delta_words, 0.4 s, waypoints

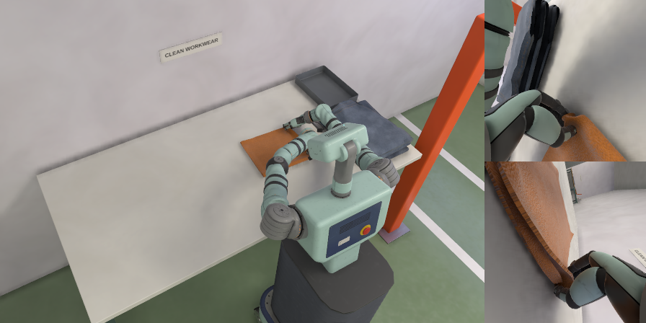R 278 1540 1598, -38 83 40, -89 -23 -39, 5, tips 14 34 102, 17 52 105, 3 51 104. L 369 1540 1428, -31 91 26, -87 -17 -46, 3, tips 13 -33 103, 18 -48 104, 4 -48 104. Base. Camera 1554, 2 75 66, 100 -3 0

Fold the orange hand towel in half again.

R right 3 down 4 away 1 tipleft 1 close 5t501511496i500488496m500495499 L right 2 down 2 away 2 tipleft 1 close 3t502487495i500509497m500503499 B500500500
